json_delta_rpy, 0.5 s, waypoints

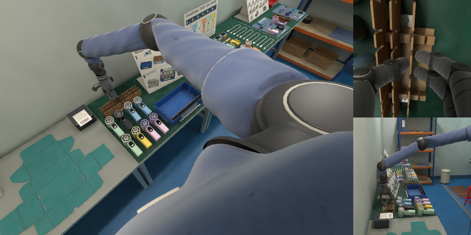R 933 -196 864, -7 -1 -100, 99 9 -7, 7, tips 0 -16 176, 15 14 178, -15 14 178. Base. Camera 114 -51 1720, 42 -36 -83, -64 -77 0

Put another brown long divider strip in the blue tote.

{"arm": {"position": {"x": -1.2, "y": 0.1, "z": 0.5}, "rotation": {"roll": -0.1, "pitch": -0.2, "yaw": 0.0}, "grip": 0.00, "thumb": {"thumb_x": 0.0, "thumb_y": 3.4, "thumb_z": 0.0}, "index": {"index_x": 0.0, "index_y": -3.5, "index_z": 0.0}, "middle": {"middle_x": 0.0, "middle_y": -3.5, "middle_z": 0.0}}}
